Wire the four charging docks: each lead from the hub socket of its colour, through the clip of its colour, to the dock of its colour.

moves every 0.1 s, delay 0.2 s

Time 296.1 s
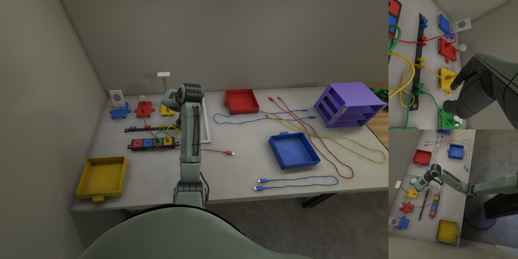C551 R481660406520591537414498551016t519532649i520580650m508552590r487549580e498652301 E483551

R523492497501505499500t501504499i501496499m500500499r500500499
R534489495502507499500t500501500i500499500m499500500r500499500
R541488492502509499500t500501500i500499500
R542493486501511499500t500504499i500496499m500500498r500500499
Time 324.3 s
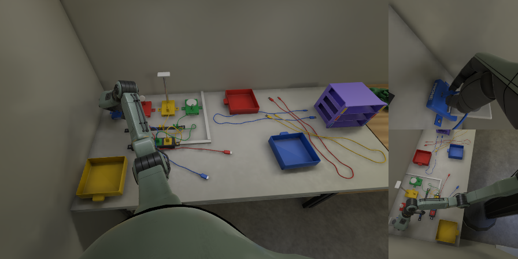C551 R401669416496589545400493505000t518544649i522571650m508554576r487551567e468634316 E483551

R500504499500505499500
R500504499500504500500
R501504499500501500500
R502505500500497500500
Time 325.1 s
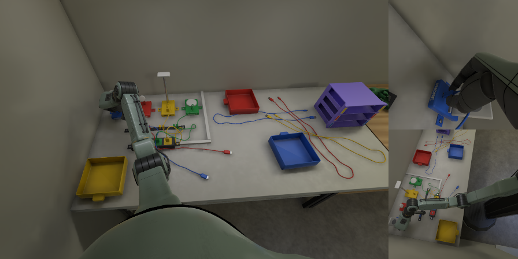C551 R402670415496590544400493506000t517544648i522571650m508554576r487551567e468634315 E483551

hold
hold
hold
hold
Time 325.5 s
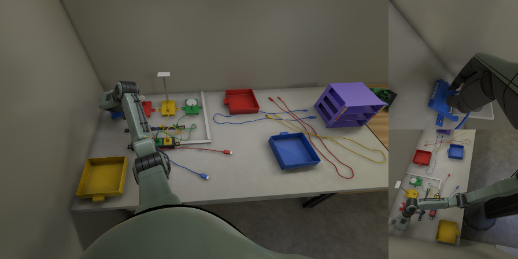C551 R402670415496590544400493506000t517544648i522571650m508554576r487551567e468634316 E483551

R500502500
hold
hold
hold
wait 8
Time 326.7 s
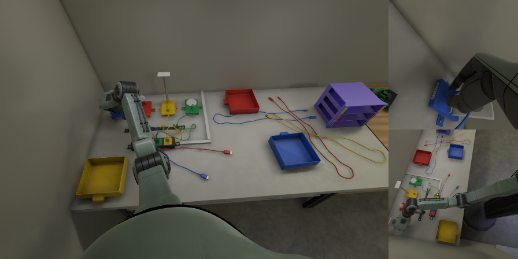C551 R402670415496590544400493506000t517544648i522571650m508554576r487551567e468634316 E483551

hold
hold
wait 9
Rt504514495i502485495
Rt504516495i503484495
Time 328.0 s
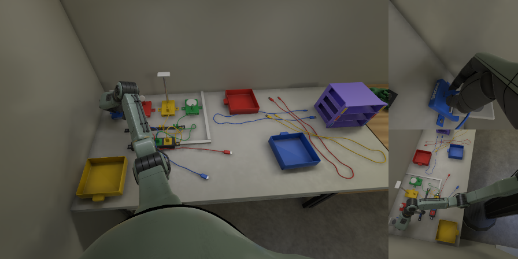C551 R402670415496590544400493506000t517544649i522571650m508554576r487551567e468634315 E483551

Rt503514495i502485495
Rt503510497i501490497
Ri501489497
Rt503508498i501492498
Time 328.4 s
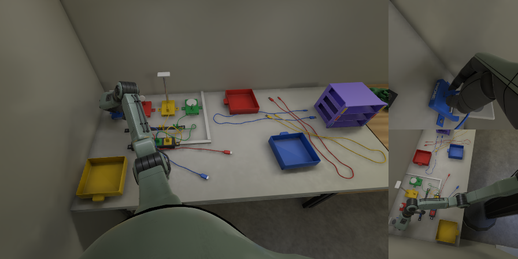C551 R402670415496590544400493506000t517544648i521571650m508554576r487551567e468634315 E483551

hold
Rt503510498i502489497
Rt502508498i501492497
Rt502510497i501490497
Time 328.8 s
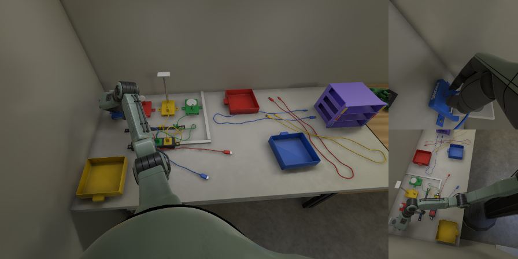C551 R402670415496590544400493506000t518543649i521571651m508554576r487551567e468634315 E483551

Rt502511497i501489497
R500499500t502508498i501491498
R500498500t503509498m500500501
R500497500t502509498r500500501
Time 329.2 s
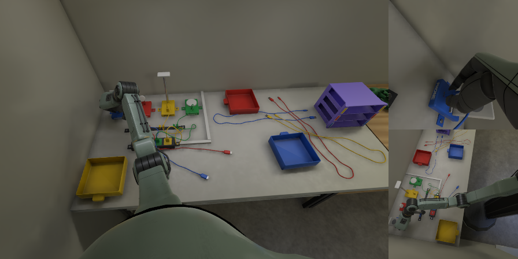C551 R402670415496590544400493506000t518543649i521571651m508554576r487551567e468634315 E483551

R500496500
R500498500503500502500
R501500499506500505500
R502502497508500507500
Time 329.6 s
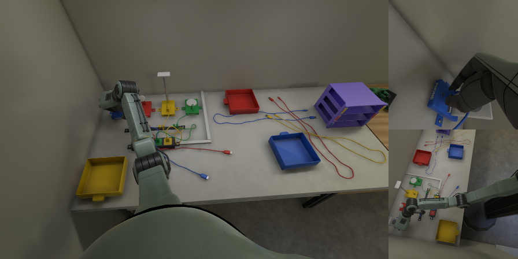C551 R402669415495589546401492505000t518543649i521571651m508554576r487551568e469635315 E483551

R501501497511500509500
R501502497512500510500
R501502497511501509500t502511497i502489497
R501502498508501507500t502512496i502488496r500500499
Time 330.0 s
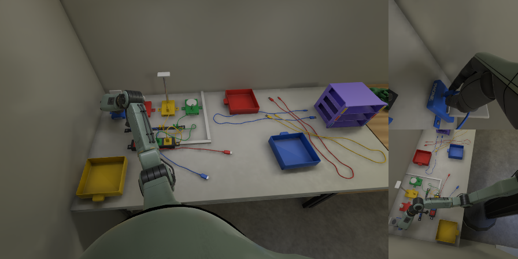C551 R402669415484580558402478503000t518543649i521571651m508554576r487551568e473645306 E483551

R501501499505500504500t502511497i502489497m500500499
R501500500503500502500t502509497i501490497
Rm500501500
Rm500500501r500500501
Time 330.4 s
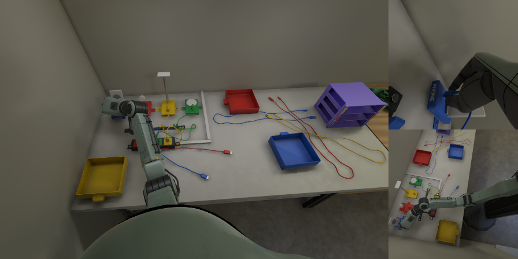C551 R402669414479573565404471502000t518543649i521571651m508554576r487551567e476649302 E483551

R500500500
R500501500500499500500
R499501500501496498500
R499501501501494498500
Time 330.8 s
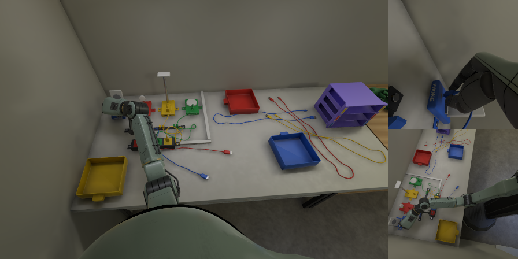C551 R402670414479573565404471501000t518543649i521571651m508554576r487551568e476649302 E483551

R500502501501496499500
hold
R500501499
R500501499
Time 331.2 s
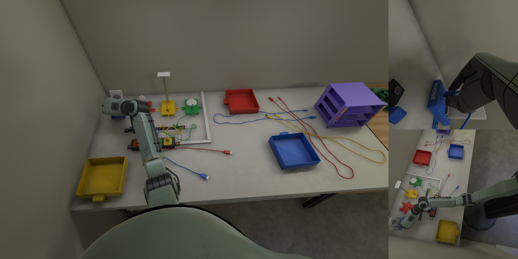C551 R402670415476572565404473495000t518543649i521571651m508554576r487551568e476648303 E483551

hold
R501501499
R502502499
R502502499
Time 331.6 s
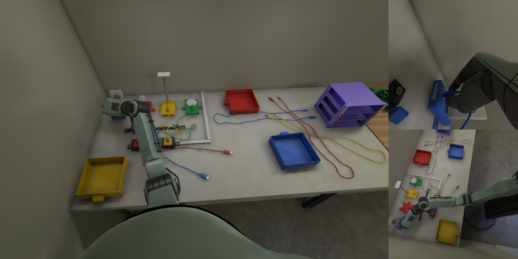C551 R402670414476572565404473495000t518543649i521571651m508554576r487551568e476648303 E483551

Rt502511498i502489497
R500501500498500499500t502512497i502488496
R499501502493499496500t502514496i502486496r500500499
R497500505488498493500i502486495m500500499
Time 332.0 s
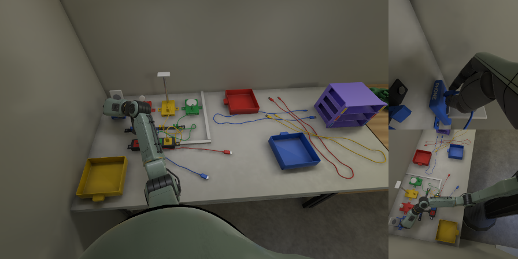C551 R402670414477573565404473496000t518543649i521571651m508554577r487551568e476648303 E483551

R497500506487497492500
R497501506487498493500t503510497i502488497
R497501505489503495500i502489497
R498501503491505497500t503512496i502487496
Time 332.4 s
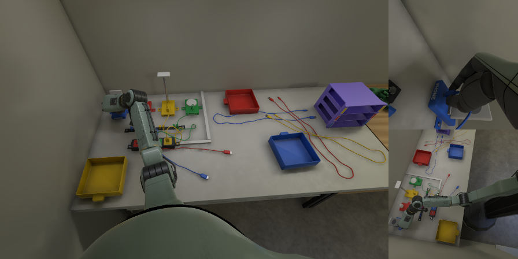C551 R401670416483585550402483496000t517544649i521571651m508554576r487551567e472638314 E483551

R499502502494499499500t503513496i502486495
R500503502497495501500t503515496i502484495
R501503501501500501500t504517495i503484495
R500503499503504500500t504518494i503483494
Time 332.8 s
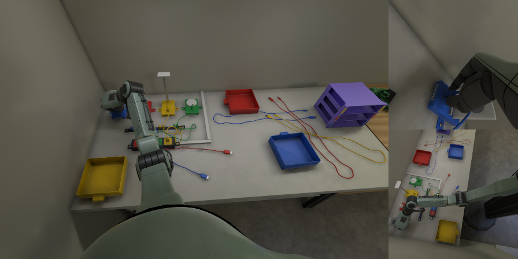C551 R401670416485590541401485498000t517544649i521571651m508554576r487551567e471632319 E483551

Ri503482494
R500503500501501500500
hold
hold
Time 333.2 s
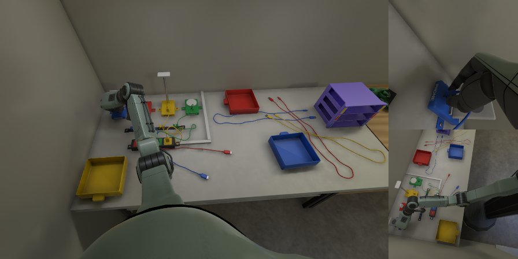C551 R401670416487589544401484501000t517544649i521571651m508554576r487551567e471635316 E483551

R500503500
R500503500500499500500
R501503500500497500500
R502503501500496500500
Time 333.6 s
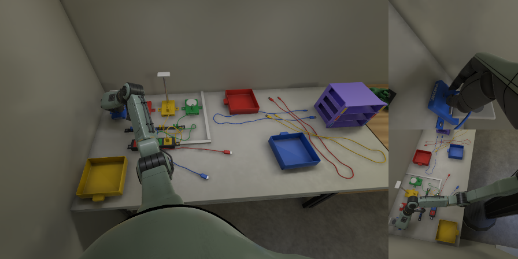C551 R401671416486589544401484501000t517545649i521571651m508554576r487551567e471635316 E483551

R501503501500496500500
R501504501500496500500
R500504501500497500500
hold
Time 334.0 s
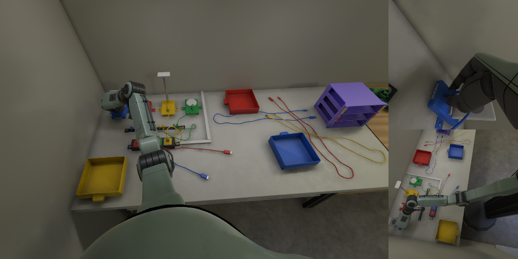C551 R401671416483589543401484495000t517545649i521571651m508554576r487551567e471633318 E483551

R499504500500502500500
R500504500500504500500
R500504499500504500500t506517495
R500505499
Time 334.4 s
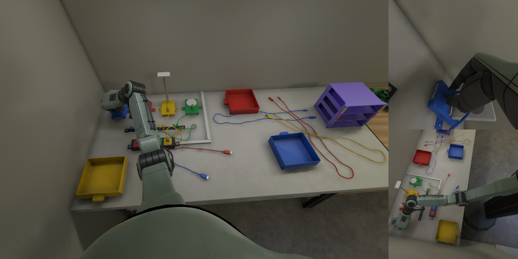C551 R401671416484589544401484496000t516545648i521571651m508554576r487551567e471634318 E483551

R501505500500499500500
R501505501500497500500
R500506501500497500500
hold
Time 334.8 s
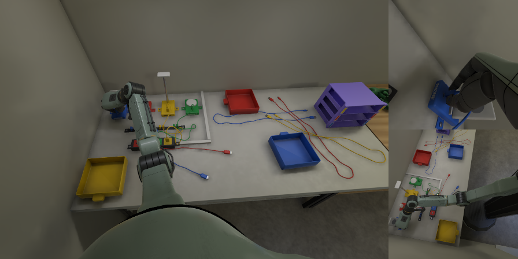C551 R401671416484588544401484496000t517545649i521571651m508554576r487551567e471634318 E483551

hold
R500506500500501499500
hold
hold
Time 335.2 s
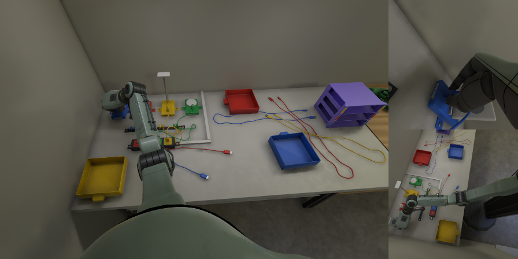C551 R401671416484588544401484495000t517545649i521571651m508554576r487551567e471633318 E483551

R499506499499501500500
R499506499499503500500t506520493i504478492
R499506498500505500500t506521492i504477491
R500506498500506500500
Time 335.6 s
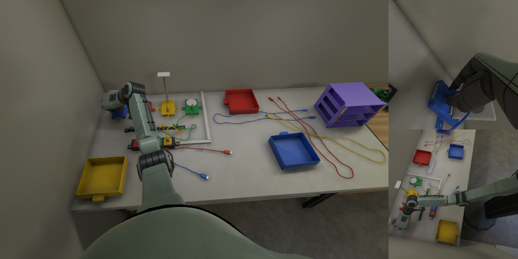C551 R401671416485589544401484498000t517545649i521571651m508554576r487551567e471634317 E483551

R500506499500505500500
R501506501500504500500t505522492
R501506502500501500500
R500506502500497499500
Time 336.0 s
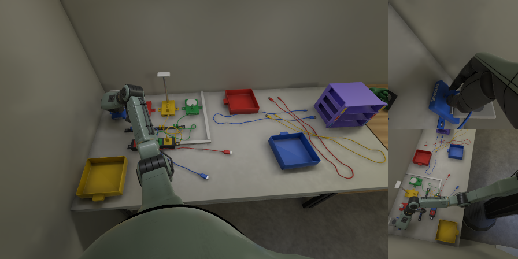C551 R401671416488588545402483505000t516545648i521571651m508554576r487551567e471637315 E483551

R500506502499495499500
R500506501499494500500
R500506500500494500500
R500506499500496500500
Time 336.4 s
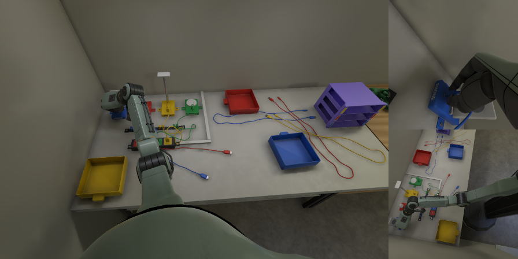C551 R401671417485588544401484499000t515545648i521571651m508554576r487551567e471634317 E483551

R501506498500500500500
R501506498500504500500
R501506499500506500500
R501506501499506500500
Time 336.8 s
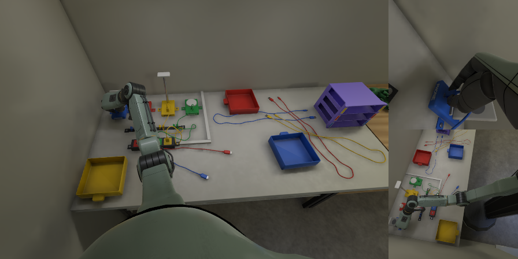C551 R401671416484588545401484498000t515545648i521571651m508554576r487551567e471635316 E483551

R501507502499503499500
R501507502500498499500
R500507502500496500500
R500507501500496500500
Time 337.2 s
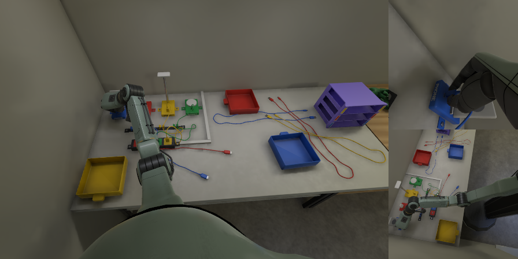C551 R401671416486588545401484502000t515545648i521571651m508554576r487551567e471635316 E483551

hold
R501506499500501499500
hold
hold
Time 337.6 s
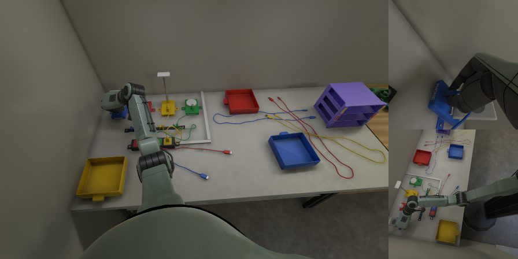C551 R401671416485588545401484499000t515545648i521571651m508554576r487551567e471635317 E483551

R501507500499500500500
hold
R501507500500500500500
R501506499502502501500
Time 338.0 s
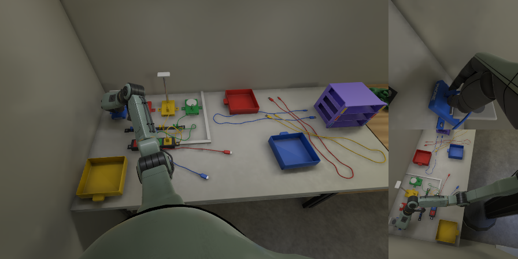C551 R401671416485588544401484499000t515545648i521571651m508554576r487551567e471635317 E483551

R502506499502504502500
R502505500497505503500
R501504501492505502500
R501504501490504501500
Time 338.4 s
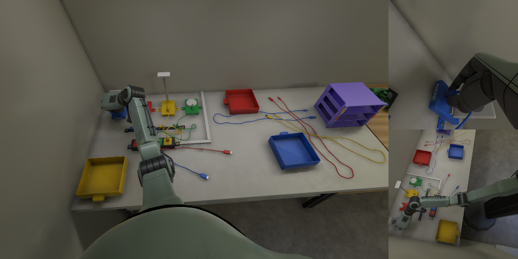C551 R401671416485588545402481504000t515545648i521571651m508554576r487551567e472637315 E483551

R501504501490503501500
R501504501489502500500
R501504501489500499500
R501505501492499499500
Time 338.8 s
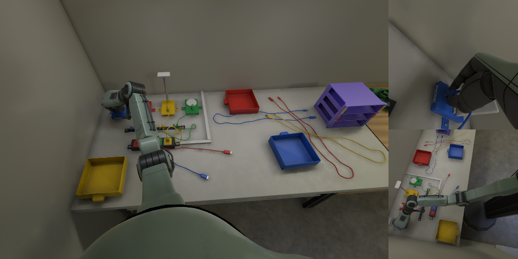C551 R401671416485594532403481512000t515545648i521571651m508554576r487551567e471632319 E483551

R501505500496499500500
R501505499498499500500
R501506499498499500500
hold
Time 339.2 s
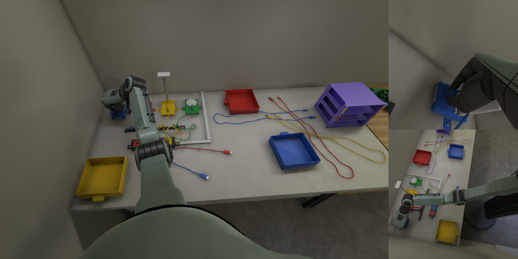C551 R401671416485596525402482512000t515545648i521571651m508554576r487551567e470627323 E483551

hold
hold
R501505498499500500500
R502505497499500501500
R502506497499500503500
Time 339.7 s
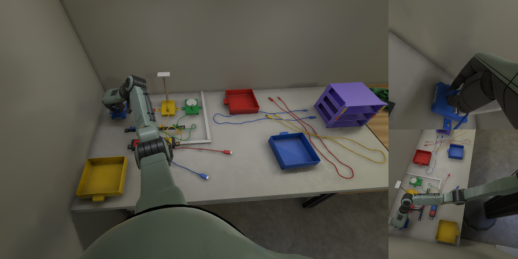C551 R401671416484596524402481512000t514545648i521571651m508554576r487551567e470626324 E483551

R502506497499500503500
R502506497499501502500
R501507497
R501507497499499500500
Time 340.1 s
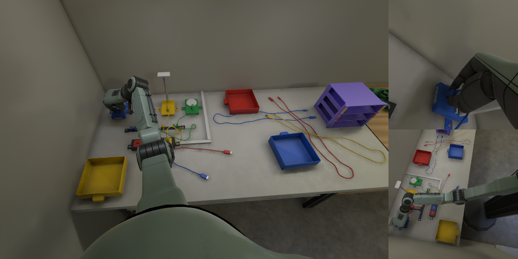C551 R402671416481595524403477512000t514546648i521571651m508554576r487551567e472628322 E483551

R501507498499497500500
R500508498499499500500
hold
R500508497499502499500
